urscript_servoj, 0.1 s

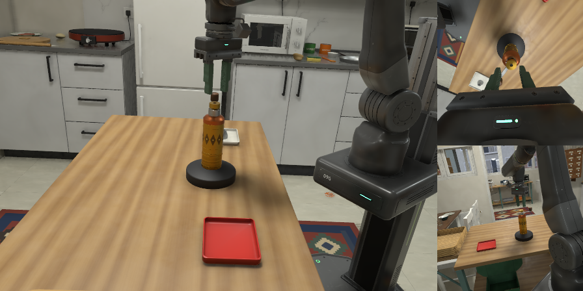R joints 19 26 79 0 75 66, 499 -210 248, 0 0 -100, 100 9 0, 40. Torso joints 443. Camera 991 470 452, -55 -74 -39, -81 58 6
servoj([0.3337, 0.4502, 1.3794, 0.0069, 1.3096, 1.1495])
rq_move(162)
set_torso([0.443])

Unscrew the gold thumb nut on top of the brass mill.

servoj([0.3347, 0.4552, 1.3826, 0.0068, 1.3025, 1.5488])
